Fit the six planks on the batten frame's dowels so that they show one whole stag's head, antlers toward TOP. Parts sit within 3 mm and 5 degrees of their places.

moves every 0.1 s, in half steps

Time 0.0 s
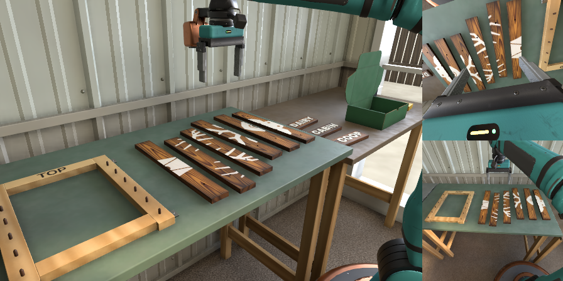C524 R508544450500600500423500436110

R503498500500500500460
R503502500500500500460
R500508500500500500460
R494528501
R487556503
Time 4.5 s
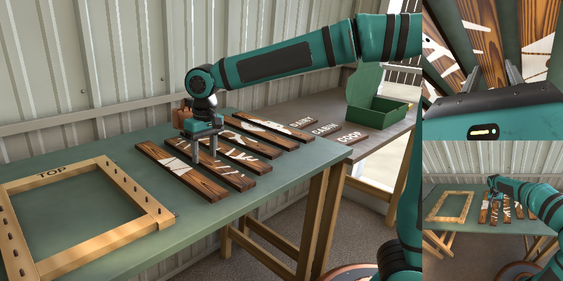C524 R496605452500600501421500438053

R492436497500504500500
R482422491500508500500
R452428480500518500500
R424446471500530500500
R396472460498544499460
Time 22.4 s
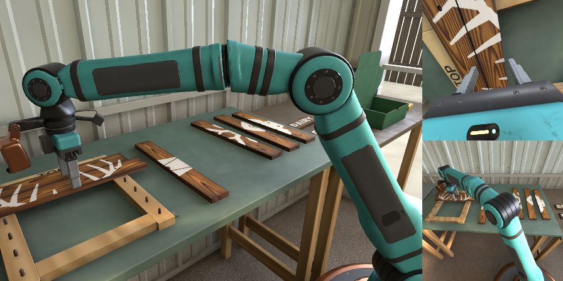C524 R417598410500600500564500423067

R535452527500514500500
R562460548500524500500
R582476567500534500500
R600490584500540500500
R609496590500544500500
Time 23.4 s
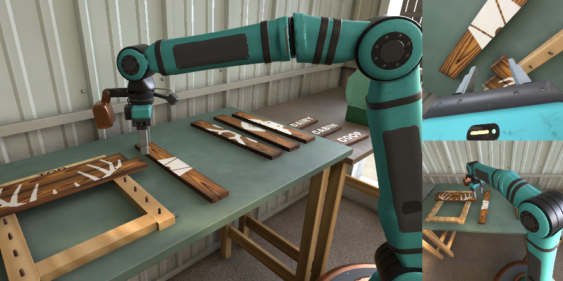C524 R458592445500600500509500400067

R613496594502546500500
R613498594500544500500
R614498594500544500500
R611498592502544498500
R612498593502546500500
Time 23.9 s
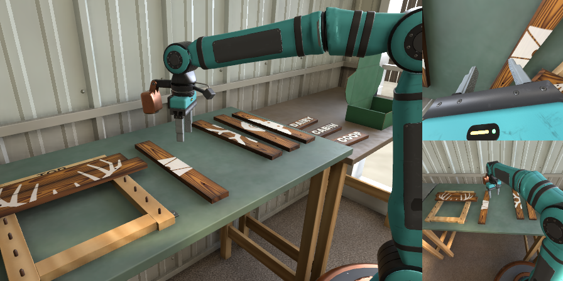C524 R484592467500600500473499404067

R611498593502546500500
R611498592500546500500
R609498594501544497500
R608500592501544497500
R597506582502542499500
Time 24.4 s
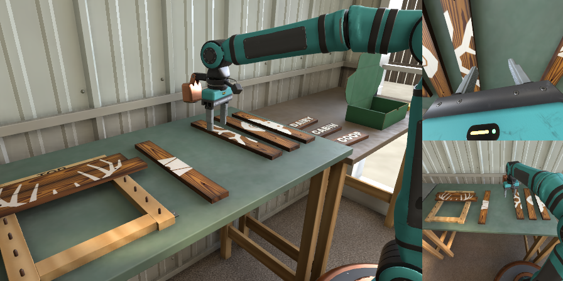C524 R506593486500600499443499418067

R585516570502538499500
R562526553502530499500
R543534536501520499500
R523530520501512499500
R512520508
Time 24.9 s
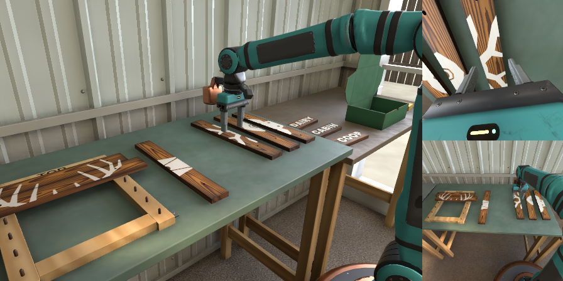C524 R520599498500600500426500433067

hold
hold
hold
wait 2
R500512500
R500524500
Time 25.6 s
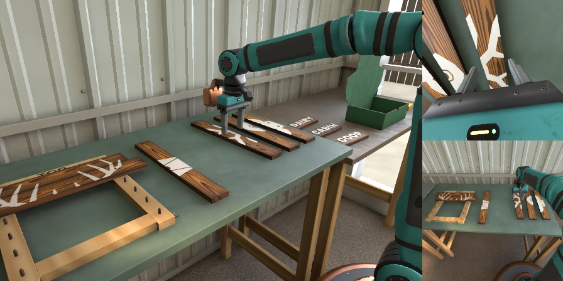C524 R520601498500600500426500433067

R500532500
R501526499
R501516499
hold
R501500499
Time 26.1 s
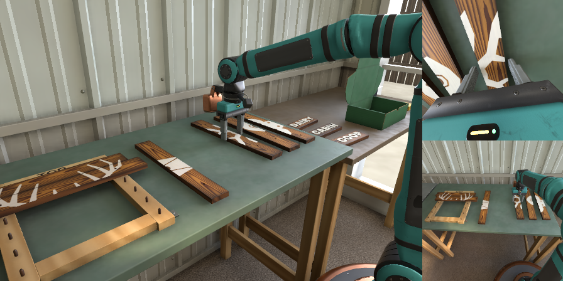C524 R520606498500600500426500433067

R501498499500498500475
hold
hold
R501498499
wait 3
R501482499
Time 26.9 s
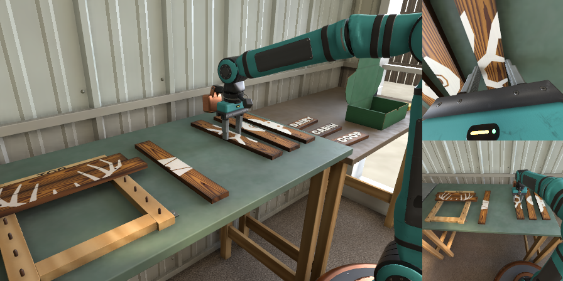C524 R520606498501600500426500432053

R500462497
R494436492501502501500
R485422481501506501500
R464426459500514500500
R443446438500524500500
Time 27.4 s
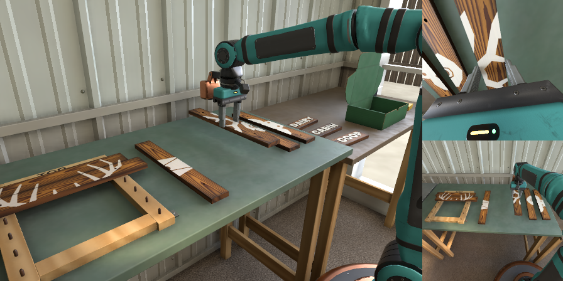C524 R517594495500600500424500435053

R421470417500534500500
R410486404499540502500
R403494397499544502500
R401498395499544502500
R402498396499544502500
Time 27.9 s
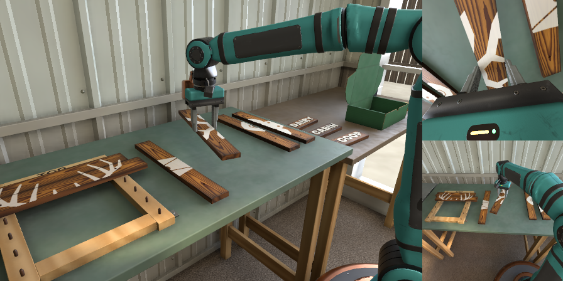C524 R496590474500600501407500462053

R402498395497544501500
R401498396497546501500
R402496395498546500500
R402498396500546500500
R403498397500546500500
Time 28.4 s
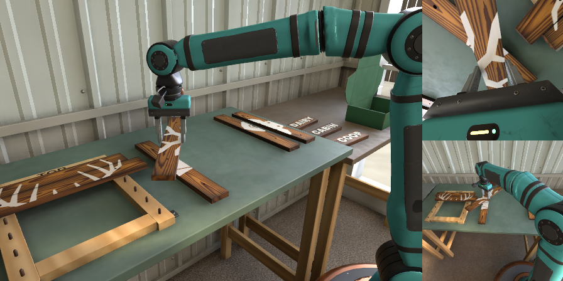C524 R471590447501600501400501502053

R404498396500546502500
R402496397498544502500
R404496398498544502500
R401498398498544500500
R402498397498546501500
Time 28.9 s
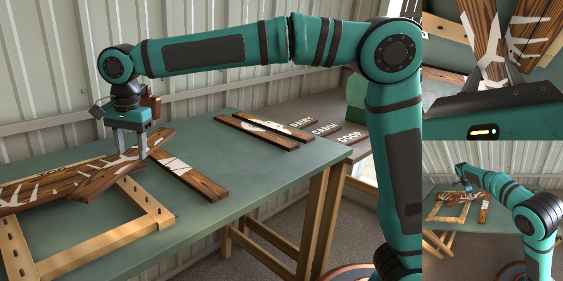C524 R448590423500600500407500538053

R403498397498546501500
R406496398498546501500
R407498401498544501500
R416504411500542500500
R428512424500538500500
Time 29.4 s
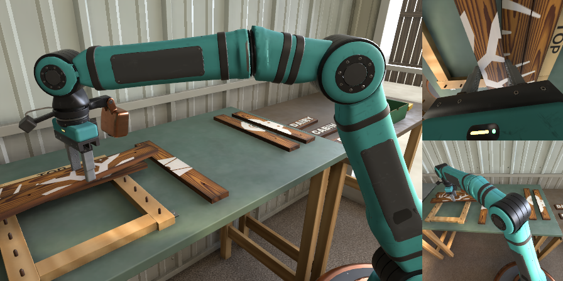C524 R426591401501600500427500568053

R449522444498530501500
R466526460499520501500
R484522479499510501500
R492514491
R500506497500502500500
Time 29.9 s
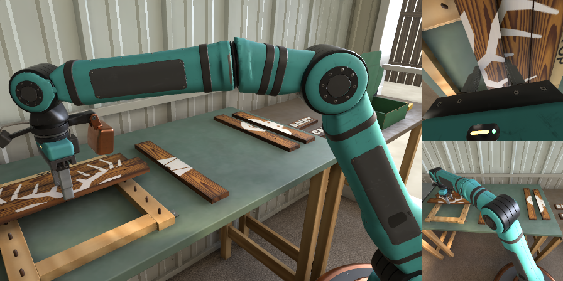C524 R420597394500600500436500577053

R503500500
hold
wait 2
R500498500
R500500500
R500502500
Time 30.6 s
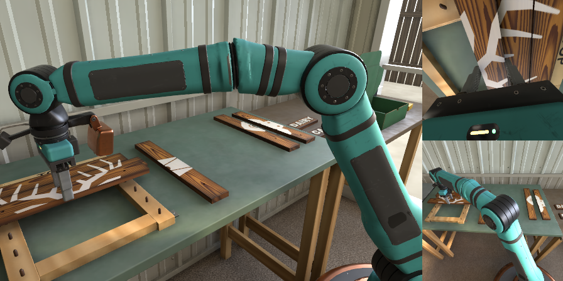C524 R420597394501600500436500577053

R501504498
R503504500
R503506500
R503506500
R503506500502500501500
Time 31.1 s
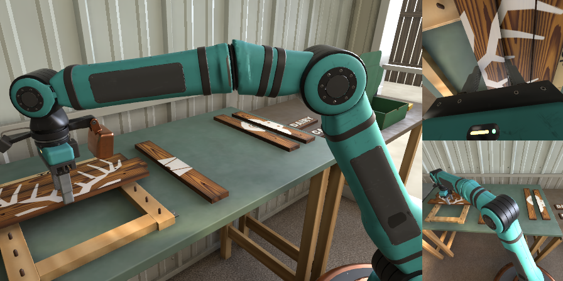C524 R419599394500600500436501577053

R503504500
hold
hold
R503498500498500499510
hold
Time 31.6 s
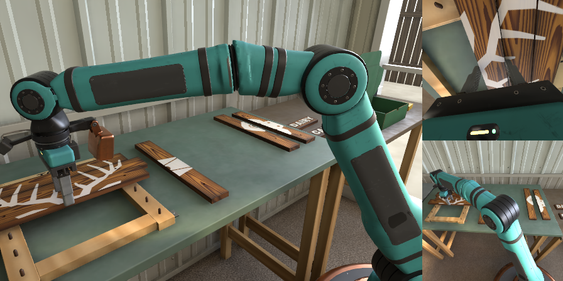C524 R419600394500600500436500577063

hold
hold
hold
hold
R503486500500500500505
R506474502500498500500
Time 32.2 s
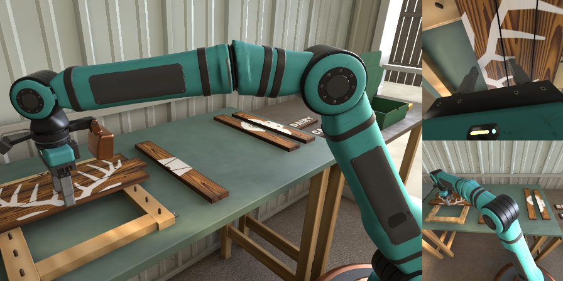C524 R419599394500600500436500577068

R517458514500494500500
R534450528500490500500
R559460554499482502500
R581474575499476501500
R596490591500470500500
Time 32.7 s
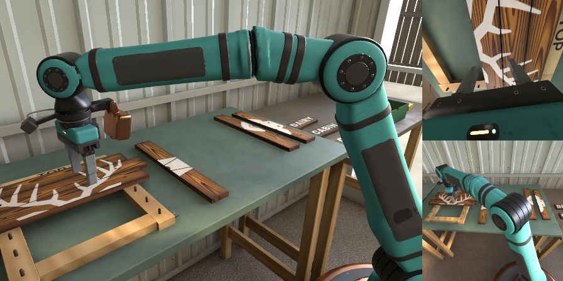C524 R431592405500600499427500568068

R603494598501468501500
R607498600503466500500
R609498600502466499500
R609498599502468499500
R607498600500468500500
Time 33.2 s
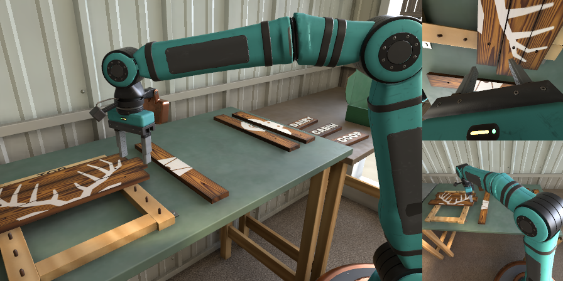C524 R455592428500600500411500546068

R609496602500468500500
R610496602502466499500
R608498602502466499500
R609498601502466499500
R607498602502468499500
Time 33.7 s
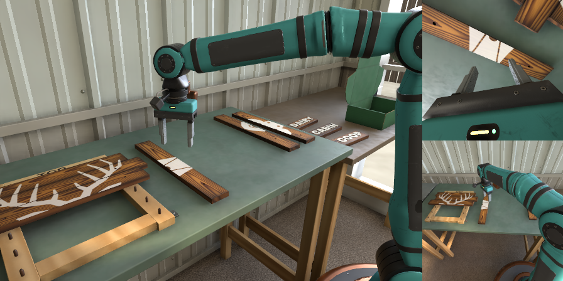C524 R480592451500600499402500521068

R608498602502468500500
R608496600502466500500
R608498601502466500500
R608498602502466500500
R608498602500468500500
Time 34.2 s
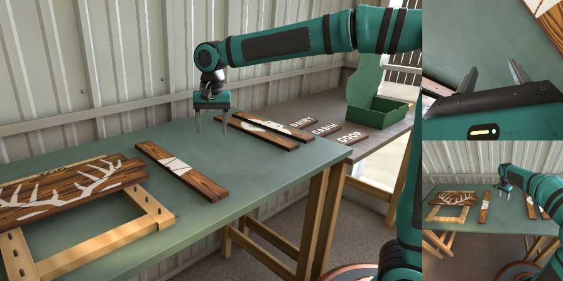C524 R504592475500600500400500494068

R608496602500468500500
R607498602502466500500
R609498602502466498500
R608498603502466498500
R608498602502466499500
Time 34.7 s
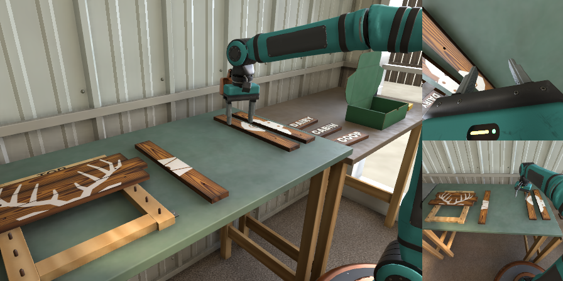C524 R526592496500600499405499470068

R606498601503466499500
R605498600503468499500
R603500598501468498500
R593508590500470500500
R580518578500472500500
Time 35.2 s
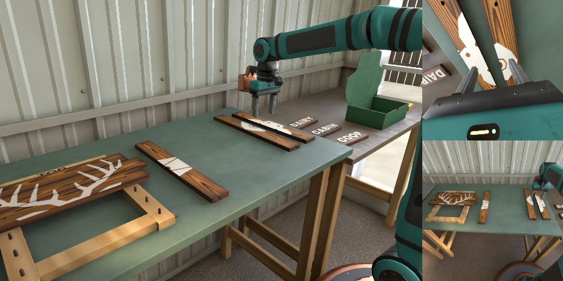C524 R552593520499600499417499444068

R560528558503478499500
R541532539503484500500
R523528520501490498500
R511518509
R503508503
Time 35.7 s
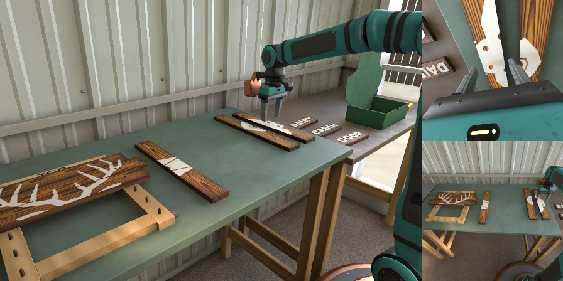C524 R559600527500600499423500436068

hold
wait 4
R500498497
R498498496
hold
hold
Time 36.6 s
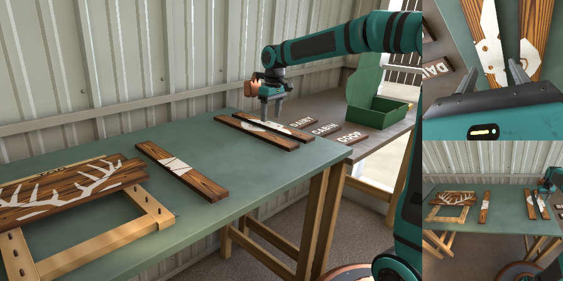C524 R559600527500600500423500436068

hold
R501512498
R498526499
R498532499
R500526497
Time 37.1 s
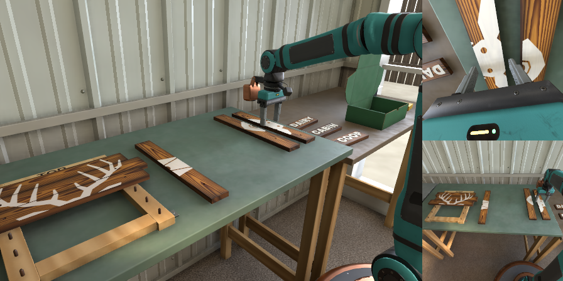C524 R558605527500600500423500436068

R503516497
R501506498
hold
hold
R500498497500500500474
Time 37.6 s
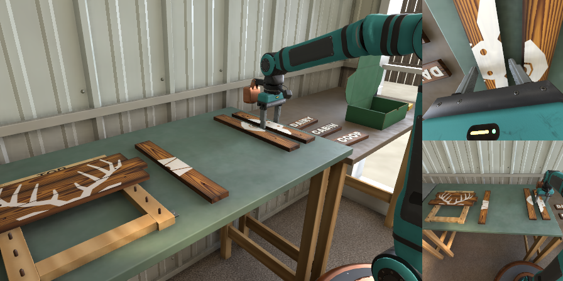C524 R559606527500600500423500436068

hold
hold
R501498498
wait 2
R501482498
R500462497
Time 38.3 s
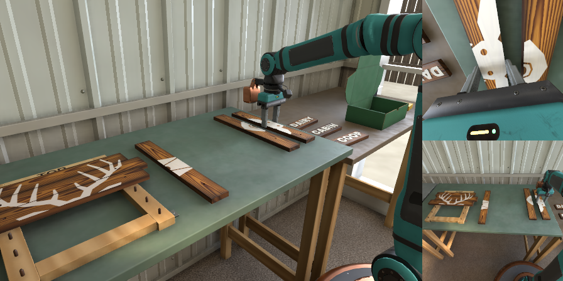C524 R559606527500600499423500436053

R493436489
R484422479502504501500
R463428456500510500500
R441444433500518500500
R421470410500526500500
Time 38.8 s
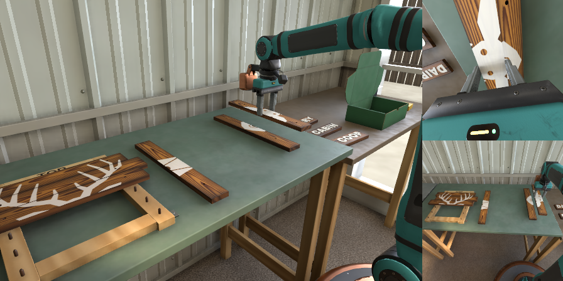C524 R553592520500600500420500440053

R409486398500530500500
R405496390500534500500
R404498388499534502500
R403498388499534502500
R403498390499534502500
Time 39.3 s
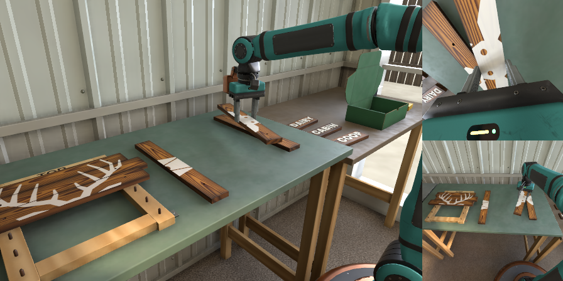C524 R529590494500600501406500466053

R403498391499534502500
R404498390497536501500
R404498389498536501500
R402498390498536500500
R403498389500534500500
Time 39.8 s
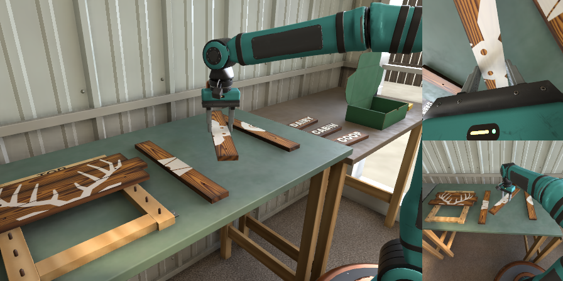C524 R506590469501600500400501494053

R403498389500534500500
R404498389498534502500
R404500390498534502500
R403498391498534502500
R404498390498536500500
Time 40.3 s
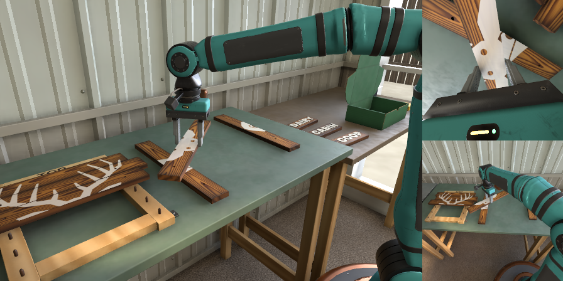C524 R484590443500600501402500522053

R404496390498536500500
R404498390498534500500
R402498390498534501500
R403498391498534501500
R404498392498536501500
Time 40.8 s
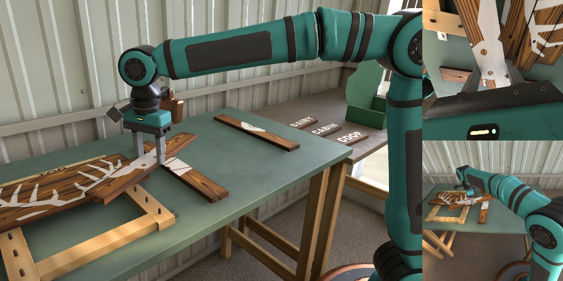C524 R461590418501600500412500548053

R404498392501536502500
R404498392501534502500
R407500394498534501500
R416506405498532501500
R429514419498530501500
